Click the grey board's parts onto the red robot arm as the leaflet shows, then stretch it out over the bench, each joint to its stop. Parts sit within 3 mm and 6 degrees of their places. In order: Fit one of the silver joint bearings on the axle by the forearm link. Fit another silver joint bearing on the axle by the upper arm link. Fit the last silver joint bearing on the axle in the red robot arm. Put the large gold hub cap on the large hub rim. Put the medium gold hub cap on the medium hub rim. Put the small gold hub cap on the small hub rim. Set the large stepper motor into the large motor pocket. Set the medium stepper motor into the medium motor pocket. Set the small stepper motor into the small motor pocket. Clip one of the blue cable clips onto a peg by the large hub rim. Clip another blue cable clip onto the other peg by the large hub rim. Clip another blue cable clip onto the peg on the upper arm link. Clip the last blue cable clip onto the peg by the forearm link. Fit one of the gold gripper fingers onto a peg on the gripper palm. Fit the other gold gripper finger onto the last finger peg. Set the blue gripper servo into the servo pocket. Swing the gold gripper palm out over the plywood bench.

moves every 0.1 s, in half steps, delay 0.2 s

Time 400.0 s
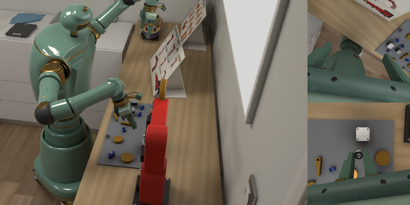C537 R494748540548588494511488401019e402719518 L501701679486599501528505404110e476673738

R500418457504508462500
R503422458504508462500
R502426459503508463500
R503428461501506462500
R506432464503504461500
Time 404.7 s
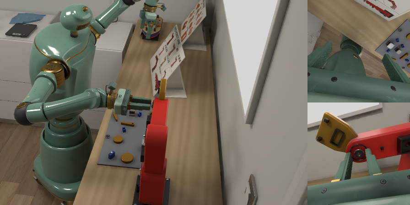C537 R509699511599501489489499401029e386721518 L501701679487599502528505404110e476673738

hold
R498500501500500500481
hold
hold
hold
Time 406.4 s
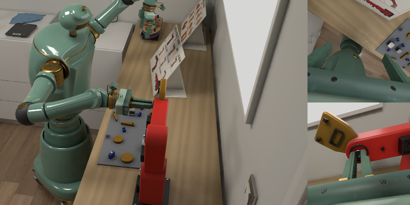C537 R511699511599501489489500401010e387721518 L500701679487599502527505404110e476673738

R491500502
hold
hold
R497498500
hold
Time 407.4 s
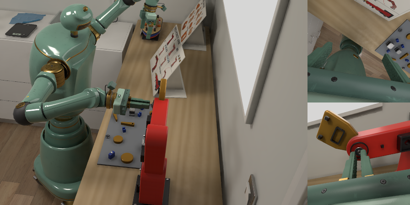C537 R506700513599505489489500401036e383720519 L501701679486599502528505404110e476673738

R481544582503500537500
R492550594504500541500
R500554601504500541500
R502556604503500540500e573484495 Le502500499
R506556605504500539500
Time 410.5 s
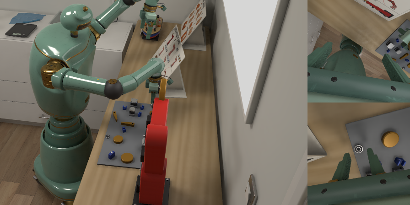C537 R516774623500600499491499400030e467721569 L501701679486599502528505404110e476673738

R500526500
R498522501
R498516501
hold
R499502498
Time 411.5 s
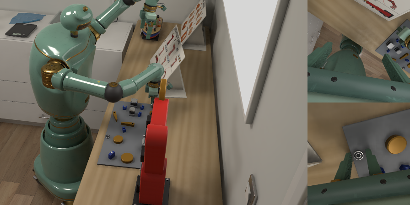C537 R517781623500600499491499400021e467725570 L501701679486599502528505404110e476673738

hold
R499496498499500498500
R498480494498500494500
R493464485498500489500
R485450468497500479500
R478444450497500469500
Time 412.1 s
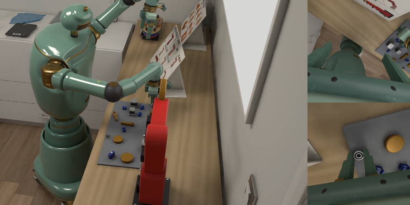C537 R516778622505600498491498400020e467723567 L501701679486599501528505404110e476673738

R474438433496500464500
R470436423496500464500
R471436414497500466500
R471438411497502469500
R474438409495502470500
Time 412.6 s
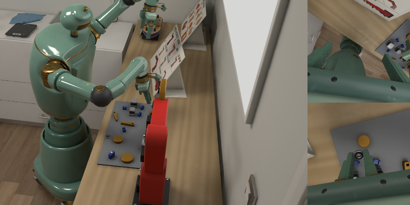C537 R510762604535594495491498400020e453716545 L501701679486599501528505404110e476673738

R476440407495500473500
R476442405496500477500
R477444403497500479500
R477444403497500479500
R479446402496502480500
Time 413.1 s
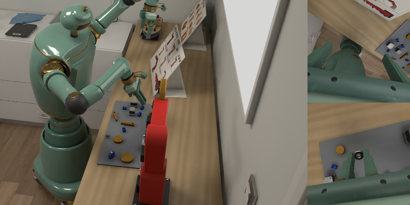C537 R504747580556583493490498400019e429713527 L501701679486599501528505404110e476673738

R482448402497502481500
R483450401498500483500
R485452400498500483500
R485452400498500483500
R488452400498502483500
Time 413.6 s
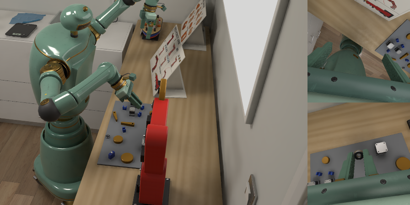C537 R499733554569572492490498401020e405716519 L501701679486599501528505404110e476673738

R489452399498502483500
R491454397497500481500
R491456397497500481500
R492456396497500479500
R495454396497500479500
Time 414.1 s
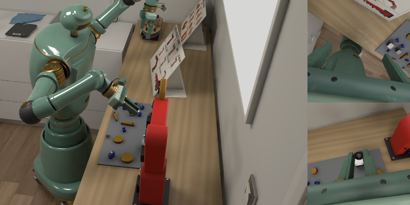C537 R496722527579560490489498401020e388719518 L501701679486599501528505404110e476673738

R496456395498502476500
R499456395498502473500
R501458394498500470500
R502458395497500469500
R504458394497500466500
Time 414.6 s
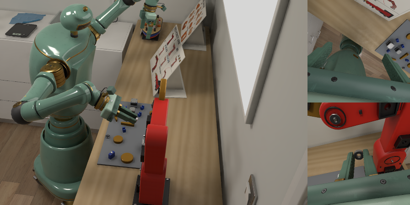C537 R496711500590542490489499401020e382720519 L501701679487599501528505404110e476673738

R506458397497500463500
R509462403496502461500
R511466414496502464500
R513474433497502469500
R515480453498500476500
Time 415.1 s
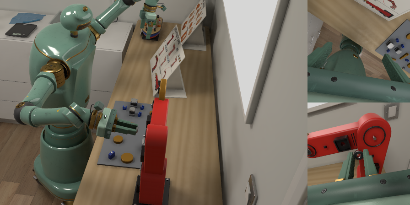C537 R498701473599511489489499401020e387720518 L501701679487599502528505404110e476673738

R509490477
R503496495499500496500
hold
hold
hold
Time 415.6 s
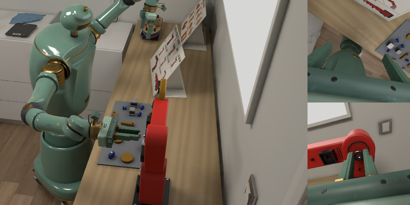C537 R500699467599500489489499401020e392721518 L501701679486599502528505404110e476673738

hold
hold
R500498503
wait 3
R506500500
R510502499501500502500
R511502498
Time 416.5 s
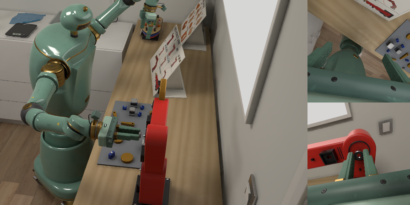C537 R500699467599500489489499401020e392721518 L501701679486599502528505404110e476673738

R510500499
R506498500
R506498500
R506498500
R508498501
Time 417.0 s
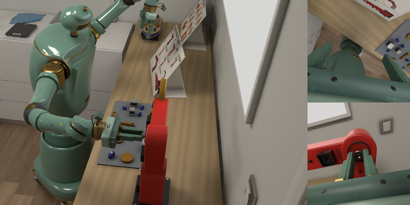C537 R502699467599501489489499401020e395720518 L501701679486599502528505404110e476673738

R508498501
R508498501
hold
hold
hold
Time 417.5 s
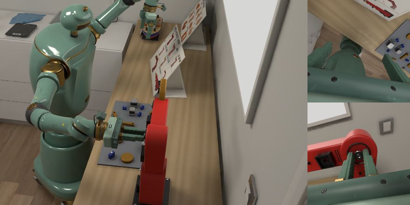C537 R504699467599501489489499401020e397720518 L501701679487599502528505404110e476673738

R504500502500500500510
R506500500500500500509
hold
R500498500
R496498501
R489500502
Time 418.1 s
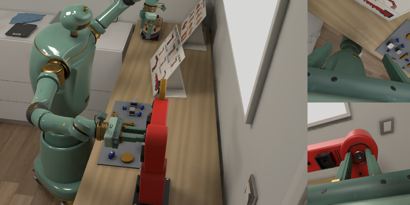C537 R505699467599501489489499401029e397720518 L501701679487599502528505404110e476673738

R483500502
hold
hold
hold
R500498500500500500481
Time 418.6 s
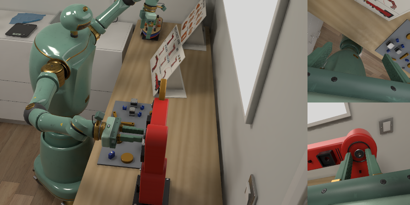C537 R502699467599501489489499401029e395721518 L501701679487599502528505404110e476673738

R498498501
hold
hold
hold
R502498499
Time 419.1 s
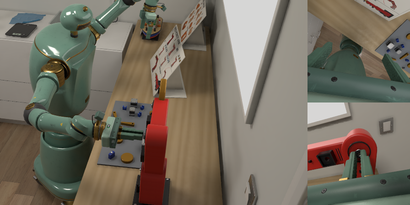C537 R503699467599501489489499401010e395721518 L501701679486599502528505404110e476673738

R507498499
R513498500
R518500500
R526500499
R531500497
R531500497
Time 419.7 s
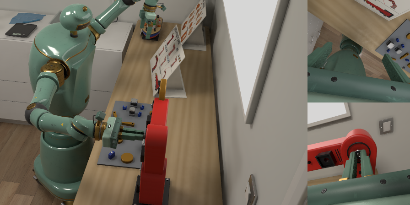C537 R503699467599501489489499401010e397720518 L500701679487599502527505404110e476673737

R529500496
R519500497
R507500499
R498500501
R494500502
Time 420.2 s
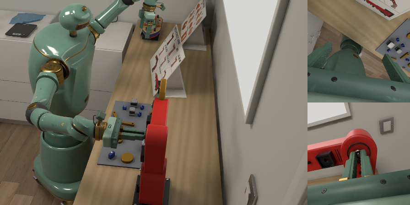C537 R504699467599502489489499401010e397720518 L500701679487599502528505404110e476673738

R493500504
hold
R497498503
hold
hold
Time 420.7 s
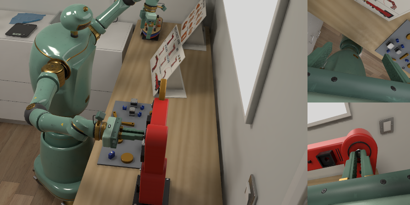C537 R503699467599501489489499401010e395721518 L501701679486599502528505404110e476673738

hold
R497498500
R496498498
hold
hold
hold
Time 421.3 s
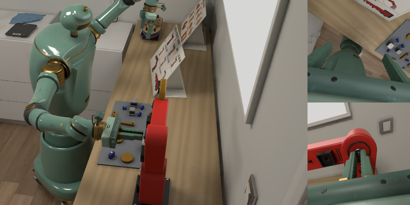C537 R502699467599501489489499401010e395721518 L501701679486599502528505404110e476673738

R480502507501500507526
R459508514502500514500
R442516531501500523500
R438528551502500533500
R441540567504500539500
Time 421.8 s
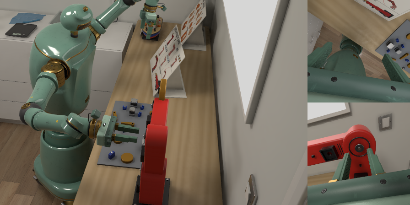C537 R495701470599510489489499401036e387720518 L501701679486599502528505404110e476673738

R445548577504500541500
R451554584504500541500
R455556589504500541500
R461558592504498541500
R463560592504498541500e481500506
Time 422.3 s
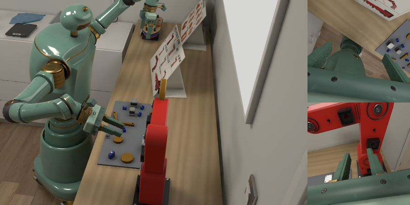C537 R482713490589544488488499401036e372720521 L501701679486599502528505404110e476673738

R466564595504498541500e491502502
R467566597504500541500
R469568596507500542500
R470570597507498542500
R474572596505498543500
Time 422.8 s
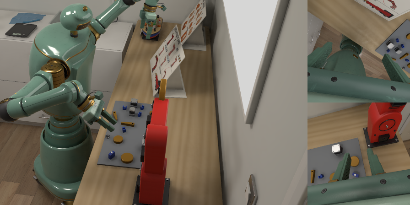C537 R473730514569572490488498401036e369719522 L501701679486599502528505404110e476673738

R475574593504498541500
R476576592504498541500
R476576589507498542500
R480578584507500542500
R480580578506500540500
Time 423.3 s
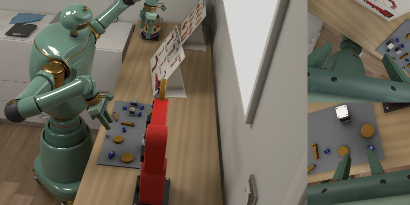C537 R466749538539592494490498401036e379719519 L501701679487599502528505404110e476673738

R483582570506500540500
R486580557504500539500
R489570539503500531500
R491556523502498524500
R495532510502498514500
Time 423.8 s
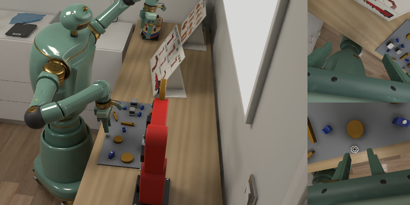C537 R462769554506600498490498401036e397726518 L501701679486599502528505404110e476673738

R497510503
hold
hold
hold
hold
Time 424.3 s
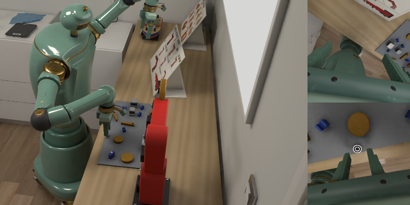C537 R462773555499600499491499400036e400727518 L501701679486599502528505404110e476673738

R500500500
R503500500
hold
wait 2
R498510501502498499494
R498520504503494500500
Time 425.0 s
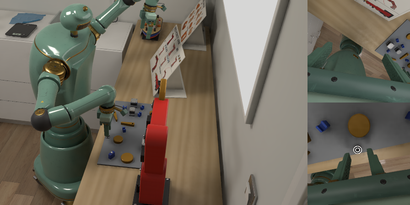C537 R462774555499600499491499400036e401727518 L501701679486599502528505404110e476673738

R498526504503494500500
R500526503
R498522501
R498516501
R500508500
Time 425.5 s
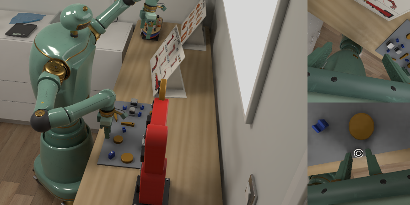C537 R462780556500600500494500400030e400729518 L501701679486599502528505404110e476673738

hold
hold
hold
R498500501500498500470
hold
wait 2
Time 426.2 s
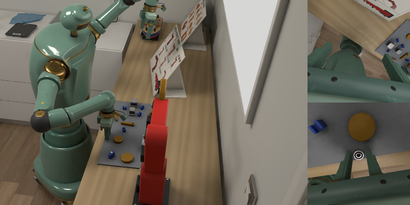C537 R462781556500600500495500400020e400729518 L501701679486599502528505404110e476673738

R500488500499502496500
R502466499498502491500
R502446493497504484500
R506434482498506476500
R508438467497508469500
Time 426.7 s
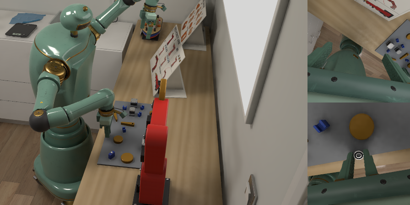C537 R463775555506600499493499400020e398727518 L501701679486599502528505404110e476673738

R514452449496510464500
R516468436494512463500
R521478432493512464500
R522484434493512464500e434482512
R525488434491510462500e438490514
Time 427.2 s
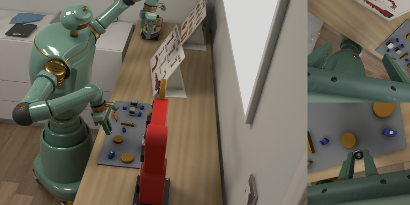C537 R466764542535593493484498401020e380720519 L501701679486599502528505404110e476673738

R525488434493508461500
R526488435493508461500
R526488435490506461500
R526488435490504461500
R528488434490502461500
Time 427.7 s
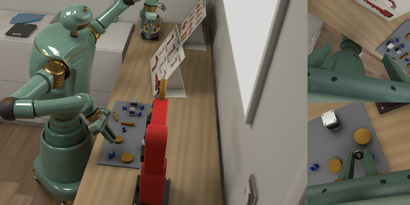C537 R473761525563576483476498403020e367718523 L501701679486599501528505404110e476673738

R529486435490500461500
R529486435490498461500
R529486435491498462500
R529484433491496462500
R531484431493492461500
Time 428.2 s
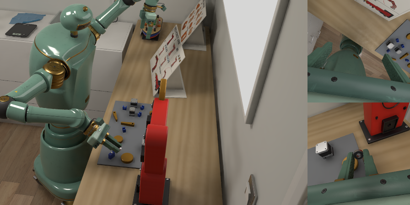C537 R481758508584549478476499403020e363719524 L501701679486599501528505404110e476673738

R532484430493490461500
R534484429493490461500
R538482425493488464500
R543480421495488467500
R542482427496492471500
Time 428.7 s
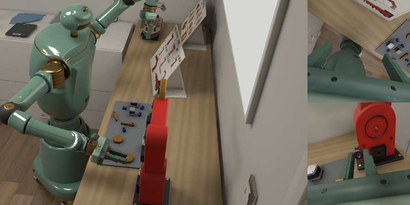C537 R489754489597517485484500401020e370726522 L501701679487599501528505404110e476673738

R538484440497496479500
R527488461500498487500
R514494483500500494500
hold
hold
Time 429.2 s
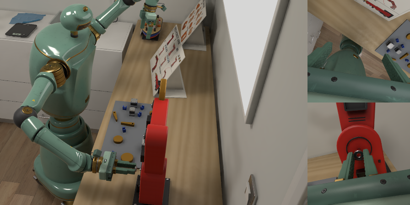C537 R498751477599501490490501401020e385725518 L501701679487599502528505404110e476673738

hold
hold
R506500500
R510500502498500501500
R511500501
R508498501
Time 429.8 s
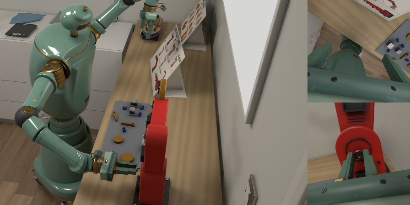C537 R499751477599501489489500401020e386725518 L501701679486599502528505404110e476673738

R506498500
R506498500
R507500499
R508500501
R508500501
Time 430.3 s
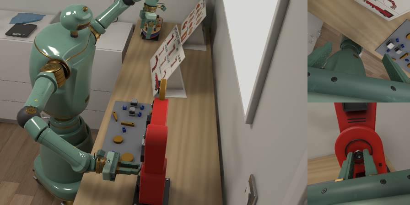C537 R501751476599501489489500401020e388725518 L501701679486599502528505404110e476673738

R510500499
hold
hold
hold
R504500499501500502510
R504500499501500502508
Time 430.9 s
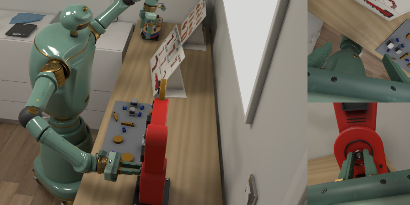C537 R502751476599501489489500401020e389725518 L501701679487599502528505404110e476673738

R503498500
hold
R491496502
R486498502
R483498502
